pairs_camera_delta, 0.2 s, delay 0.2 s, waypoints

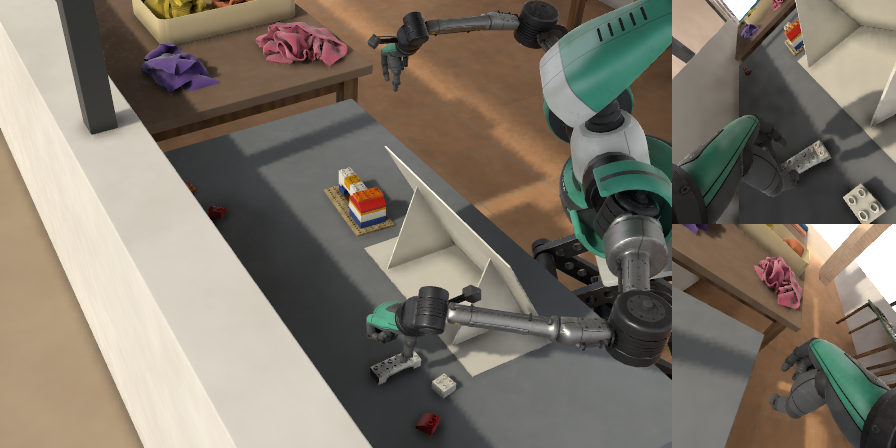R 146 -379 2144, 1 78 63, -32 -59 74, 24, tips 15 20 125, 16 74 125, 6 43 74, -10 40 66, -21 39 60. L 111 227 1500, -2 77 63, 50 56 -66, 26, tips 15 -19 124, 15 -75 125, 6 -43 74, -10 -40 66, -22 -39 60. Base. Camera 1189, 0 -78 -63

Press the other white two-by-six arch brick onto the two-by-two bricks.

R: position x=-1 y=+0 z=+0 rotation rx=+0.0 ry=+0.3 rz=+0.1 thumb thumb_x=+0 thumb_y=+0 thumb_z=+0 index index_x=+0 index_y=-1 index_z=+0 middle middle_x=+0 middle_y=+0 middle_z=+0 ring ring_x=+0 ring_y=+0 ring_z=-1 little little_x=+0 little_y=+0 little_z=+0 | L: position x=+4 y=+8 z=+9 rotation rx=+0.1 ry=+0.0 rz=+0.0 grip=-1 thumb thumb_x=+0 thumb_y=+0 thumb_z=+0 index index_x=-1 index_y=+1 index_z=+0 middle middle_x=+0 middle_y=+0 middle_z=+1 ring ring_x=+0 ring_y=+0 ring_z=-1 little little_x=+1 little_y=+0 little_z=+0 | base forward=+0 left=+0 turn_left=+0.0
